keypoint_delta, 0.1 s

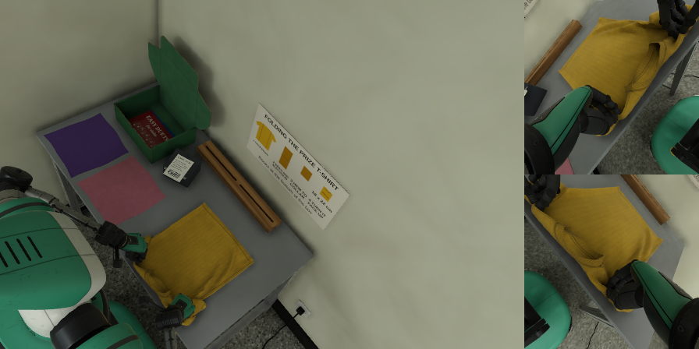R -11 1514 389, -13 99 -11, 47 16 87, 0, tips 16 49 121, 22 58 126, 4 55 125, -12 51 122, -28 53 109. L -175 1507 572, -14 98 -11, -92 -17 -35, 0, tips 17 -48 121, 27 -56 125, 4 -54 125, -12 -50 122, -27 -52 109. Base. Camera 1534, 16 82 54, 98 -19 0

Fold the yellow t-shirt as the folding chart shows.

R500501500498498496502500504t502520489i498482492m500493496r500500500l500501500 L500500500496500499504501502t501480489i493516493m500507497r500500500l500499500 B500500500
